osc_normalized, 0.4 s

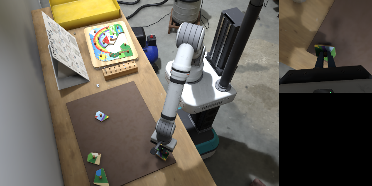R 382 374 919, 0 1 -100, 65 -76 -1, 11. Base. Camera 652 827 2078, -20 -56 -80, -94 34 -1

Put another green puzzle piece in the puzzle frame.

[0.001, -0.256, 0.400, -0.004, -0.001, -0.199, 0.99, 0.000, 0.000, 0.000]
